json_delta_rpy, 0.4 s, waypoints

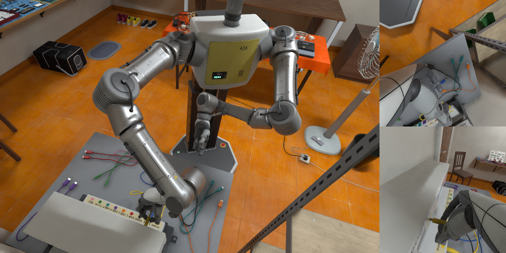R 635 -426 164, 35 -21 -91, -58 -81 -3, 0, tips 18 41 122, 19 61 123, 7 48 68, -11 46 60. L 398 -184 163, 91 -41 0, 0 0 100, 17, tips 16 -28 122, 17 -74 124, 7 -47 80, -11 -43 71. Base. Camera 879 -369 923, -63 17 -76, 21 98 4

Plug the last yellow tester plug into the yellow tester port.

{"right": {"position": {"x": 2.0, "y": -1.6, "z": -0.4}, "thumb": {"thumb_x": 0.0, "thumb_y": 15.1, "thumb_z": -5.9}, "index": {"index_x": 2.9, "index_y": -14.8, "index_z": -8.7}, "middle": {"middle_x": 0.0, "middle_y": -0.3, "middle_z": 0.0}, "ring": {"ring_x": 0.0, "ring_y": -0.4, "ring_z": 0.1}}, "left": {"position": {"x": 0.3, "y": -0.1, "z": -0.2}, "thumb": {"thumb_x": -0.2, "thumb_y": 0.1, "thumb_z": 0.0}, "index": {"index_x": -0.3, "index_y": 0.1, "index_z": 0.0}, "middle": {"middle_x": 0.0, "middle_y": -0.1, "middle_z": 0.2}, "ring": {"ring_x": -0.1, "ring_y": -0.3, "ring_z": -0.4}}, "base": {"forward": -0.1, "left": 0.1, "turn_left": 0.0}}
